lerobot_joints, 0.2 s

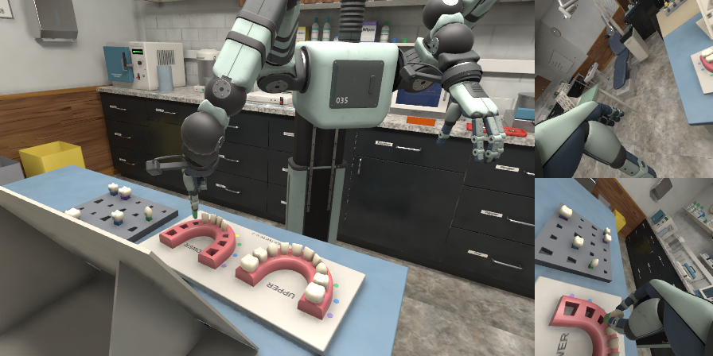R joints 128 7 -29 104 7 -57 137, 330 -440 86, -1 -1 -100, -99 -15 1, 4, tips 13 27 104, 13 49 106, 6 37 53, -8 36 47. L joints 145 10 55 117 54 -2 12, 472 45 230, 0 0 -100, -100 0 0, 81, tips 13 10 103, 18 -89 104, 3 -89 105, -11 -90 102. Torso joints 755. Base. Camera 933 -408 395, -90 19 -39, 20 98 2
{"right_j1.pos": 128.2, "right_j2.pos": 7.5, "right_j3.pos": -29.3, "right_j4.pos": 103.7, "right_j5.pos": 7.4, "right_j6.pos": -56.6, "right_j7.pos": 137.2, "right_grip.pos": 5, "right_thumb_x.pos": 12.9, "right_thumb_y.pos": 26.8, "right_thumb_z.pos": 104.3, "right_index_x.pos": 13.1, "right_index_y.pos": 49.0, "right_index_z.pos": 105.6, "right_middle_x.pos": 5.7, "right_middle_y.pos": 37.3, "right_middle_z.pos": 53.1, "right_ring_x.pos": -8.2, "right_ring_y.pos": 35.8, "right_ring_z.pos": 47.0, "left_j1.pos": 144.9, "left_j2.pos": 10.4, "left_j3.pos": 55.1, "left_j4.pos": 117.5, "left_j5.pos": 54.4, "left_j6.pos": -2.1, "left_j7.pos": 12.2, "left_grip.pos": 100, "left_thumb_x.pos": 12.6, "left_thumb_y.pos": 10.3, "left_thumb_z.pos": 103.3, "left_index_x.pos": 17.8, "left_index_y.pos": -89.0, "left_index_z.pos": 104.3, "left_middle_x.pos": 3.4, "left_middle_y.pos": -89.5, "left_middle_z.pos": 105.3, "left_ring_x.pos": -10.6, "left_ring_y.pos": -90.1, "left_ring_z.pos": 102.1, "t1.pos": 755.0, "forward.pos": 0.0, "left.pos": 0.0, "turn_left.pos": 0.0}

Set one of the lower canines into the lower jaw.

{"right_j1.pos": 127.4, "right_j2.pos": 7.9, "right_j3.pos": -29.0, "right_j4.pos": 103.6, "right_j5.pos": 7.4, "right_j6.pos": -55.7, "right_j7.pos": 137.3, "right_grip.pos": 0, "right_thumb_x.pos": 13.8, "right_thumb_y.pos": 41.1, "right_thumb_z.pos": 99.3, "right_index_x.pos": 15.2, "right_index_y.pos": 34.7, "right_index_z.pos": 100.3, "right_middle_x.pos": 5.6, "right_middle_y.pos": 37.3, "right_middle_z.pos": 53.0, "right_ring_x.pos": -8.2, "right_ring_y.pos": 35.4, "right_ring_z.pos": 47.4, "left_j1.pos": 144.9, "left_j2.pos": 10.4, "left_j3.pos": 55.1, "left_j4.pos": 117.5, "left_j5.pos": 54.4, "left_j6.pos": -2.1, "left_j7.pos": 12.3, "left_grip.pos": 100, "left_thumb_x.pos": 12.6, "left_thumb_y.pos": 10.3, "left_thumb_z.pos": 103.3, "left_index_x.pos": 17.8, "left_index_y.pos": -89.0, "left_index_z.pos": 104.3, "left_middle_x.pos": 3.4, "left_middle_y.pos": -89.5, "left_middle_z.pos": 105.3, "left_ring_x.pos": -10.6, "left_ring_y.pos": -90.1, "left_ring_z.pos": 102.1, "t1.pos": 755.0, "forward.pos": -0.2, "left.pos": 0.0, "turn_left.pos": 0.0}
